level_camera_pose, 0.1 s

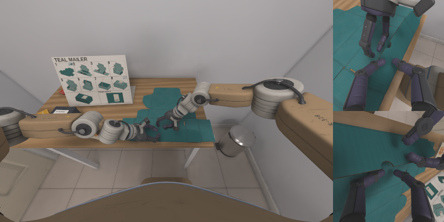R -25 552 327, -54 84 1, -84 -54 0, 19, tips 0 -16 144, 0 19 146. L -50 518 268, 62 71 35, 49 1 -87, 14, tips 0 17 146, 0 -14 146. Base. Head 0 52. Camera 1435, 0 79 62, 100 0 0
R494638332446584501416446500019t500500500i500500500 L487630317562571535549501413014t500500500i500500500 B500500500 E500500

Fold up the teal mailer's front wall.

R495641331447585500415447500054t500465505 L487624320558574534539512409037t500504500i500481503
